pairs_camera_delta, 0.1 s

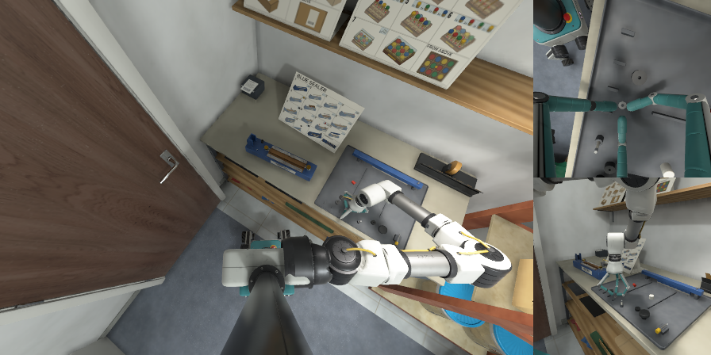R 432 179 1112, 0 36 93, 73 -64 24, 19, tips 0 -16 167, 13 8 167, -14 8 167. Base. Camera 1104, -1 -36 -93

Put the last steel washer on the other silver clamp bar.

position x=-1 y=+5 z=+16 rotation rx=-0.1 ry=+0.3 rz=-0.2 grip=-1 thumb thumb_x=+0 thumb_y=+0 thumb_z=+0 index index_x=+0 index_y=+0 index_z=-1 middle middle_x=+0 middle_y=+0 middle_z=+0 | base forward=+0 left=+0 turn_left=+0.0
